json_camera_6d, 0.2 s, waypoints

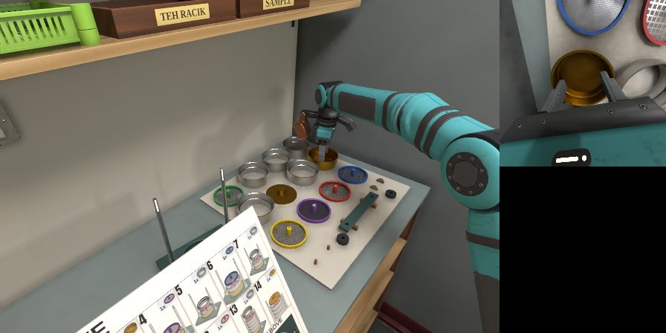R 269 -46 1054, 3 83 56, -40 52 -76, 64. Base. Camera 1407, -3 -83 -56
{"arm": {"position": [0.269, -0.046, 1.054], "rotation": [0.917, 0.199, -0.347, -0.399, 0.519, -0.756], "gripper": 0.064}, "base": [0.000, 0.000, 0.000]}

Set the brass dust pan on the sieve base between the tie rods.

{"arm": {"position": [0.269, -0.042, 1.055], "rotation": [0.917, 0.200, -0.346, -0.399, 0.520, -0.756], "gripper": 0.092}, "base": [0.000, 0.000, 0.000]}
